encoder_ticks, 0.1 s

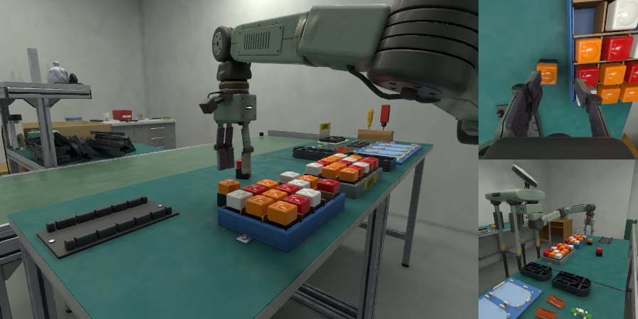R joints -83 102 80 99 -104 -99 75, 644 266 108, -3 0 -100, -100 6 3, 52. Torso joints 597. Base. Camera 246 697 241, 65 -73 -21, -74 -67 0
1102,3213,2961,3178,861,921,2902,52,597,0,0,2048

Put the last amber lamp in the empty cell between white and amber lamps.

1121,3191,2970,3166,892,944,2920,52,597,0,0,2048
